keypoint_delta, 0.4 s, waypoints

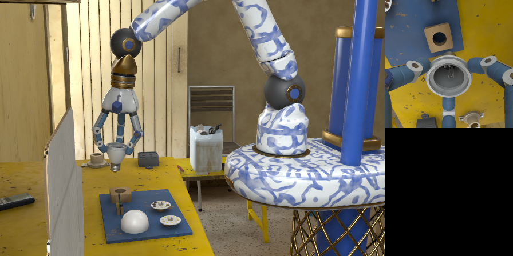R -182 294 1058, -10 99 -1, -89 -9 46, 51, tips 0 -34 147, 29 17 146, -29 17 147. Base. Camera 433, 0 23 97, 100 -1 0

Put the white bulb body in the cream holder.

R507496564436500524456476460t500511497i486492495m514492495 B501500500
